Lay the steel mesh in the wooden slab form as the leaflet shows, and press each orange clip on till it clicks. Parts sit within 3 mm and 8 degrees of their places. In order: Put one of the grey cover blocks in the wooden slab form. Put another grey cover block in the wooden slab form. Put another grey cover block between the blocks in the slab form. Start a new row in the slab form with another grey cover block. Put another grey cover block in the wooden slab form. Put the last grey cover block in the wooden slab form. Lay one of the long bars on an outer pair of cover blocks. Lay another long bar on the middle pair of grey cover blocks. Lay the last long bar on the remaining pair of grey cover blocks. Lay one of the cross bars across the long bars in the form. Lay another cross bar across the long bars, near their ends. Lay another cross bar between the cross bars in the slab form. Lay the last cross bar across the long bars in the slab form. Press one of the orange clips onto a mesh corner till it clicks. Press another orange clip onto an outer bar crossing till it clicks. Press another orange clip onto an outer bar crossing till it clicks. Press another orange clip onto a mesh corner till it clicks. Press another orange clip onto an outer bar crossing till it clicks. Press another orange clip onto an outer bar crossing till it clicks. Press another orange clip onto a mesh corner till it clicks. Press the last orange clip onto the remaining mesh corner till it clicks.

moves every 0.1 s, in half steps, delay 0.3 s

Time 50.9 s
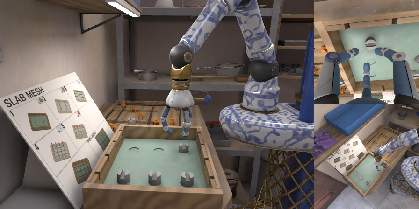C515 R516573450500600499441499420045t500470647i527515647m474515646e570459483

R398500590501458502500
R398504590501456502500
R401510587499458503500
R415524576499468503500
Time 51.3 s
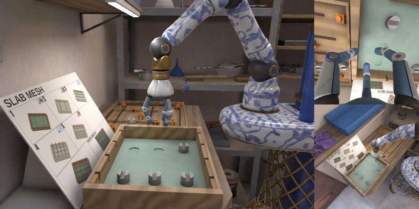C515 R498570466500600500464500407045t500470647i527515647m474515647e560463491

R433536560501480502500
R459544537
R478544518
R491528505499500503500
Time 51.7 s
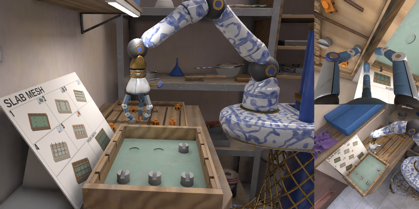C515 R479573483500600500490500401045t500470647i527515647m474515647e548473499

R498510501
hold
hold
R502512499501500502500
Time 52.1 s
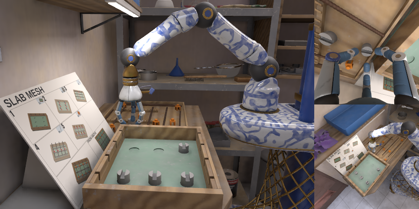C515 R475580487499600501492501400045t500470647i527515647m474515647e545477500

R502524499e494508487
R501530497e493512488
R501528497
R501518502
